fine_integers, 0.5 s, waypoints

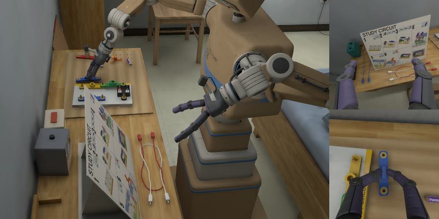R 584 -271 40, 50 1 -87, 2 -100 0, 7, tips 0 -12 145, 0 12 147. L 324 444 327, 81 -4 -58, -14 -98 -12, 126, tips 0 75 146, 0 -74 147. Base. Camera 528 1270 1016, -15 -78 -60, -99 15 5
58434,-27053,4006,-30288,-273,-8125,739,0,-1191,14520,0,1208,14695,32402,44370,32690,-27412,2869,-14106,12610,0,7457,14601,0,-7409,14652,0,0,0

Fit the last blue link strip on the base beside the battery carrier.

54191,-20322,11354,-30484,278,-8197,0,0,165,13914,0,-1196,13484,32400,44362,32698,-27396,2872,-14117,12610,0,7458,14600,0,-7410,14652,0,3,0
